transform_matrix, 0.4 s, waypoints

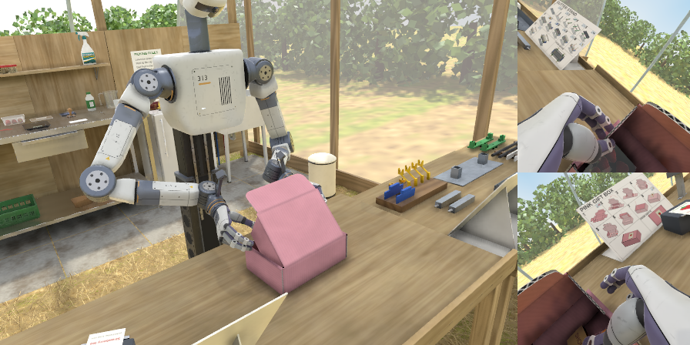R 504 -135 125, 74 54 -40, 59 -81 0, 75, tips 15 2 125, 24 92 125, 7 92 125, -10 41 66, -21 39 60. L 503 107 129, 78 -47 -40, -52 -86 0, 5, tips 15 -37 125, 24 -58 126, 6 -56 126, -10 -41 60, -21 -40 54. Base. Camera 1262 -624 669, -77 53 -36, 59 81 -7
right matrix: 0.326 0.588 0.740 0.504 0.240 -0.809 0.537 -0.135 0.915 0.002 -0.404 0.125; gripper: 0.075; thumb: 0.015 0.002 0.125; index: 0.024 0.092 0.125; middle: 0.007 0.092 0.125; ring: -0.010 0.041 0.066; little: -0.021 0.039 0.060
left matrix: 0.340 -0.518 0.785 0.503 -0.210 -0.855 -0.473 0.107 0.917 -0.004 -0.400 0.129; gripper: 0.005; thumb: 0.015 -0.037 0.125; index: 0.024 -0.058 0.126; middle: 0.006 -0.056 0.126; ring: -0.010 -0.041 0.060; little: -0.021 -0.040 0.054
base: 0.000 0.000 0.000

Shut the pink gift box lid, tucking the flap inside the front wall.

right matrix: 0.361 0.712 0.602 0.488 0.382 -0.702 0.601 -0.166 0.851 0.013 -0.526 0.147; thumb: 0.015 0.001 0.124
left matrix: 0.345 -0.531 0.774 0.503 -0.218 -0.848 -0.484 0.104 0.913 -0.002 -0.408 0.127; gripper: 0.000; thumb: 0.015 -0.045 0.123; index: 0.023 -0.052 0.124; middle: 0.006 -0.053 0.124
